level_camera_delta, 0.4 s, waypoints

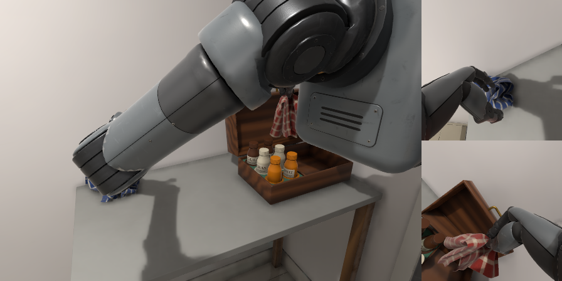R 253 227 911, 22 92 33, -46 -20 87, 0, tips 14 36 124, 24 49 125, 6 53 126, -13 47 121. L -299 443 781, 1 100 1, 62 0 -78, 56, tips 17 -11 123, 27 -83 125, 6 -83 124, -16 -83 121. Camera 537, -1 40 92, 100 3 0

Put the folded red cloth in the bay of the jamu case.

R563529525472509508500t509545475i498475488m500482490r499501500 L499500500500500500499t500500500i500499500m500500500r500500500
